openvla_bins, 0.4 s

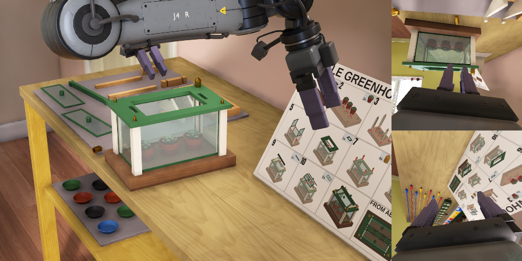R 228 -35 1098, 35 90 25, 39 -39 84, 94. L -95 -145 1536, 44 83 -35, 87 -30 38, 21. Base. Camera 688, 0 -91 -42

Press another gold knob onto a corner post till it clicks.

128 128 128 128 128 128 255 87 159 166 205 155 180 57 128 128 128
